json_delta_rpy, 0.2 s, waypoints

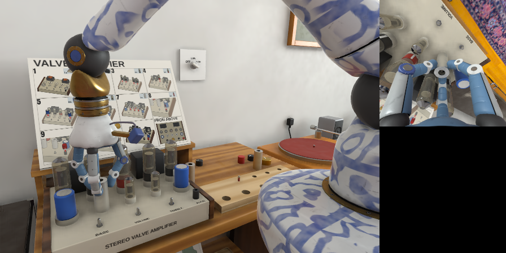R 391 394 913, 3 -1 -100, -22 97 -1, 23, tips 0 -21 145, 16 9 146, -17 9 146. Base. Camera -84 456 1151, 84 -48 -25, -49 -87 1

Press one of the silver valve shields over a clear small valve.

{"arm": {"position": {"x": -0.4, "y": -0.3, "z": -0.9}, "rotation": {"roll": -0.1, "pitch": 0.0, "yaw": 0.0}, "grip": 0.18, "thumb": {"thumb_x": 0.0, "thumb_y": -1.4, "thumb_z": -0.9}, "index": {"index_x": 1.3, "index_y": 1.3, "index_z": -0.9}, "middle": {"middle_x": -1.0, "middle_y": 0.9, "middle_z": -0.5}}, "base": {"forward": 0.1, "left": 0.1, "turn_left": 0.0}}
